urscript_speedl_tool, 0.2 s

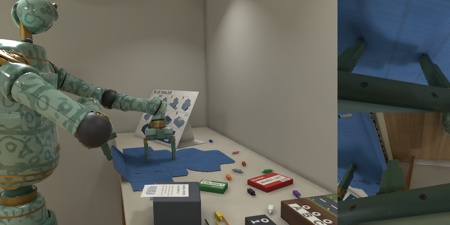R -235 308 1076, 25 92 30, -91 33 -26, 0. L -45 348 1183, 4 98 -19, 98 0 21, 99. Base. Camera 1165, 0 14 99, 100 3 0

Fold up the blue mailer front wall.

speedl(in_tool([0.005, -0.129, 0.012, -0.09, 0.12, 0.24]), a=5) # right
rq_move(255) # right
speedl(in_tool([0.000, 0.000, 0.000, 0.00, 0.00, 0.00]), a=5) # left
rq_move(23) # left
set_base([0.000, 0.000, 0.00])
